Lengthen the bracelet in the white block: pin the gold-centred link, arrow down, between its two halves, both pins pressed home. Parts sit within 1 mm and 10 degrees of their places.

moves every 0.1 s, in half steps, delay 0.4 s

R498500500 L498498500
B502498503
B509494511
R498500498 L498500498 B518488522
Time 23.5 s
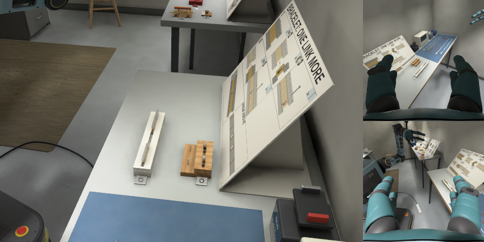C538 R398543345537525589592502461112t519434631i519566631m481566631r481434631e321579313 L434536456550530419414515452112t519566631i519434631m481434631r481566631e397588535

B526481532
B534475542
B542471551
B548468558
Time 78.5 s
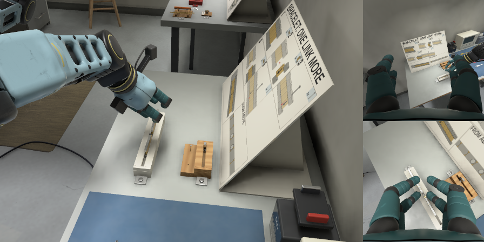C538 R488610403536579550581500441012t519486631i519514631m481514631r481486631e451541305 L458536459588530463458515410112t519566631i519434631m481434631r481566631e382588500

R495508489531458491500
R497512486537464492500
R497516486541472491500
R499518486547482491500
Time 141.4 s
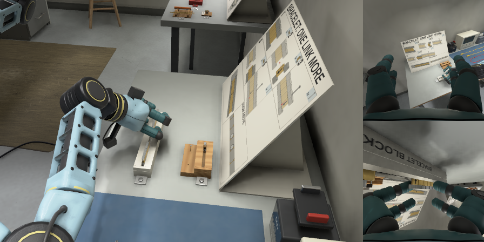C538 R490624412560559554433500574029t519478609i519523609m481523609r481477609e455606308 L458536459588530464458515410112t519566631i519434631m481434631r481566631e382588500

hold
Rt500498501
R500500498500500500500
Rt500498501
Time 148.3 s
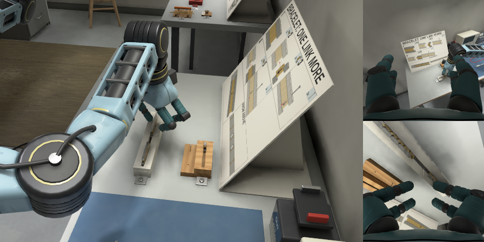C538 R493622405513598513433499574030t519477609i519523609m481523609r481477609e460587329 L458536459588530464458515410112t519566631i519434631m481434631r481566631e382588500

R480502503533498466500
R482500504533498466500
R482502502533498466500
R482504502533498466500
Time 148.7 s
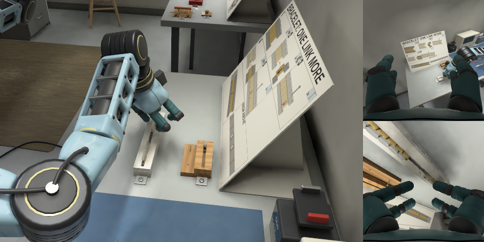C538 R491622407530592527433500574030t519477609i519523609m481523609r481477609e460592319 L458536459588530463458515410112t519566631i519434631m481434631r481566631e382588500

R482504502533498466500
R482504502531498466500
R486502501523498474500
hold
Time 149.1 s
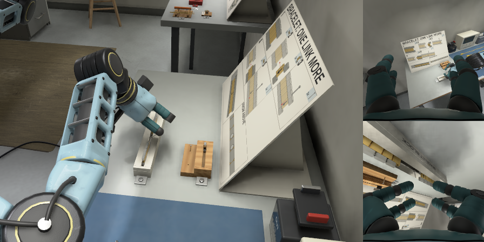C538 R489622408545579542432500574030t519477609i519523609m481523609r481477609e459597311 L458536459588530463458515410112t519566631i519434631m481434631r481566631e382588500

hold
hold
hold
hold
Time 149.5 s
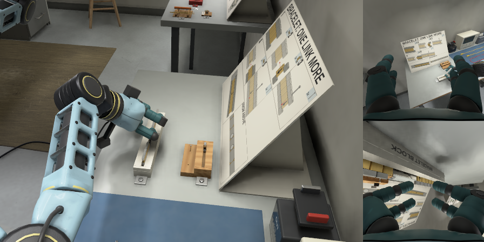C538 R487622409557562554432500573030t519477609i519523609m481523609r481477609e456604304 L458536459588530463458515410112t519566631i519434631m481434631r481566631e382588500

hold
hold
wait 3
R494502499
R490506500
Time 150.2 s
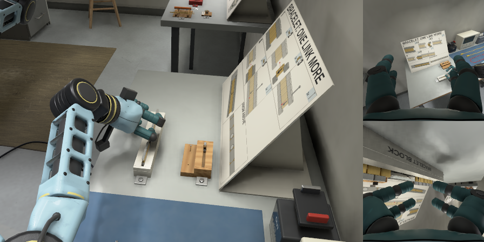C538 R487623409559559555431500573030t519477609i519523609m481523609r481477609e455605303 L458536459588530464458515410112t519566631i519434631m481434631r481566631e382588500

R488510501
R490510500
R494508499
hold
Rt500501500
hold
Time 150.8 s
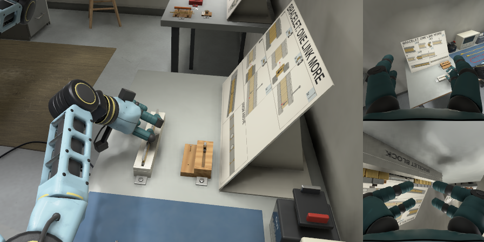C538 R486623409559559555431500573030t519477609i519523609m481523609r481477609e455605303 L458536459588530464458515410112t519566631i519434631m481434631r481566631e382588500

hold
R500500498
hold
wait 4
R501500496
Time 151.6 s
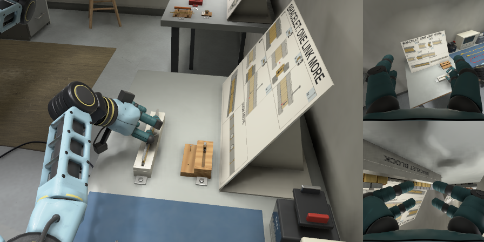C538 R485624409559559555431500573029t519477609i519523609m481523609r481477609e455606303 L458536459588530464458515410112t519566631i519434631m481434631r481566631e382588500

hold
R503498495
R503498495
R503496493
Rt500499500
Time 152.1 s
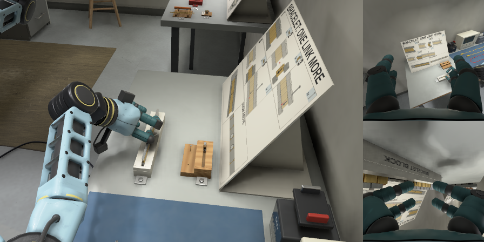C538 R485625409559559555431500573029t519477609i519523609m481523609r481477609e455606303 L458536459588530464458515410112t519566631i519434631m481434631r481566631e382588500

R503498493
R503498493500496500500
R502498491500492500500
R502498491502490500500
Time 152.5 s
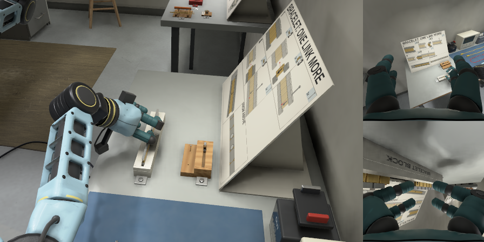C538 R486624409559559555431500573028t519478609i519523609m481523609r481477609e455606303 L458536459588530464458515410112t519566631i519434631m481434631r481566631e382588500

R502498491502488500500
Rt500499501
hold
R499500496
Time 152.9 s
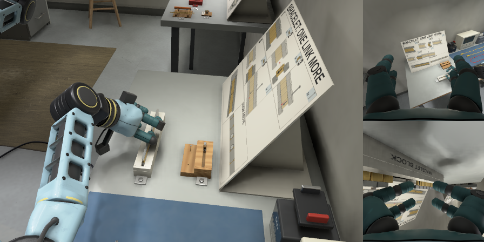C538 R487624408558559556430500572029t519477609i519523609m481523609r481477609e455605302 L458536459588530464458515410112t519566631i519434631m481434631r481566631e382588500

hold
hold
hold
hold
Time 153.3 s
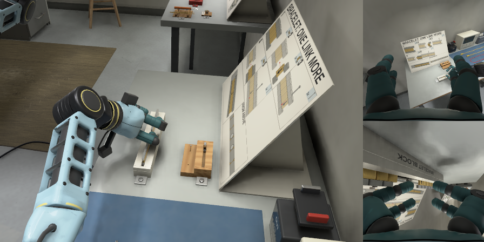C538 R487624407555559559427500568029t519477609i519523609m481523609r481477609e454605299 L458536459588530464458515410112t519566631i519434631m481434631r481566631e382588500

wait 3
R498500498
R498498498
R498496498
R500494498498500502500e507488503
R503492497490498510500
R508490498480496519500
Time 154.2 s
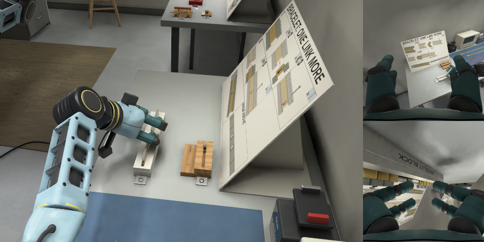C538 R487624407555559559427500568029t518477609i519523609m481523609r481477609e454605299 L458536459588530464458515410112t519566631i519434631m481434631r481566631e382588500

R510490498471494525500
R510492498466494530500
R509494496464492531500
R509496494464492533500t500501500
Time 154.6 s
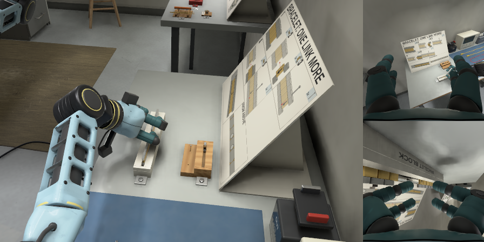C538 R487624407554560559427500568030t519476610i519523609m481523609r481477609e455604299 L458536459588530464458515410112t519566631i519434631m481434631r481566631e382588500

R508498492464492531500
R508500492464494531500
R508500490464494531500
R510502490464494531500
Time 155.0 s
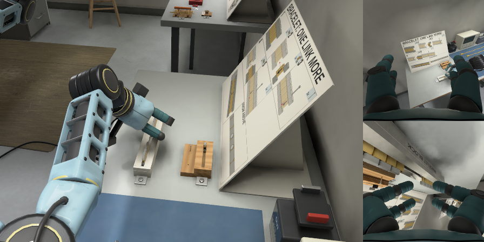C538 R489623407543576549425500566030t519476610i519523609m481523609r481477609e458597305 L458536459588530464458515410112t519566631i519434631m481434631r481566631e382588500

R509502488462494529500
R508504488463494527500
R504502491474496520500
R501500494484498512500
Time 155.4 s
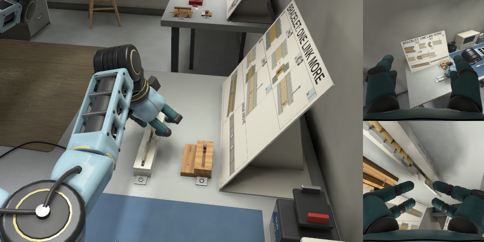C538 R490624405527590534422500563029t519477609i519523609m481523609r481477609e461591313 L458536459588530464458515410112t519566631i519434631m481434631r481566631e382588500

hold
hold
hold
hold
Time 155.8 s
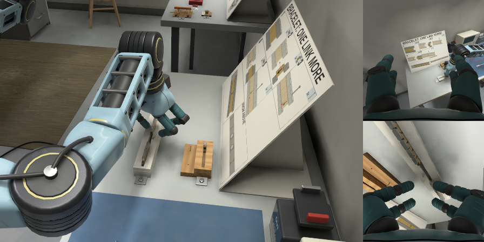C538 R491625404512598517420500560029t519477609i519523609m481523609r481477609e461586323 L458536459588530464458515410112t519566631i519434631m481434631r481566631e381588500

hold
hold
hold
hold
hold
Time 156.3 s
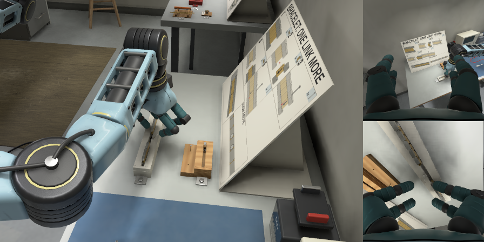C538 R491625403510599514420500560029t519477609i519523609m481523609r481477609e461585325 L458536459588530464458515410112t519566631i519434631m481434631r481566631e382588500

R497500497502496500500t500505500i500495500m500495500r500504501
R495502497503492497500t500512500i500488500m500488500r500512501
R493502495503488497500m500488500r500512500
R493504495503488497500t500502499i500497499m500497499r500503499
R493506495503488497500t500503500i500496500m500496500r500504500
R493506495504488499500t500502499i500498499m500498499r500502499
R493508495t500505498i500495498m500495498r500505498
R495508495502494500500t500501499i500499499m500499499r500501499
